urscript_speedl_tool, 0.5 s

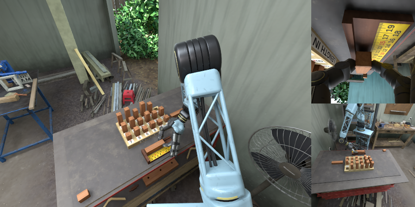R 47 752 509, -60 71 -36, 53 1 -85, 25, tips 0 -25 175, 30 108 170, 0 23 178, -30 112 167. Base. Camera 823, 0 65 76, 100 0 0

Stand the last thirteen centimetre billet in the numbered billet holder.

speedl(in_tool([-0.131, -0.157, -0.256, 0.00, 0.00, -1.63]), a=5)
rq_move(237)
set_thumb([0.000, 0.000, 0.000])
set_index([0.000, -0.015, 0.009])
set_middle([0.000, 0.000, 0.000])
set_ring([0.000, -0.019, 0.010])
set_base([0.000, 0.000, 0.000])
